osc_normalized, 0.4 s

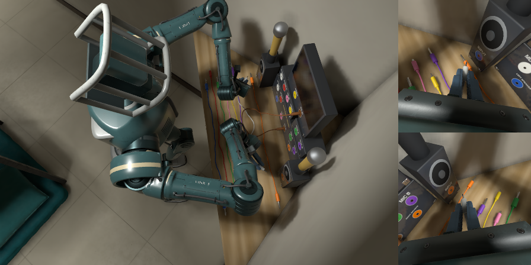R 452 -176 919, 50 -57 -65, -74 -67 1, 10. L 460 226 890, 49 58 -65, 76 -65 -1, 10. Base. Camera 247 -410 1981, -1 35 -94, 99 -10 -5

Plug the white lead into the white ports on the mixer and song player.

[-0.024, 0.315, 0.236, -0.002, 0.010, 0.448, 1.00, 0.110, -0.165, 0.069, 0.000, 0.004, -0.460, 1.00, 0.000, 0.000, 0.000]
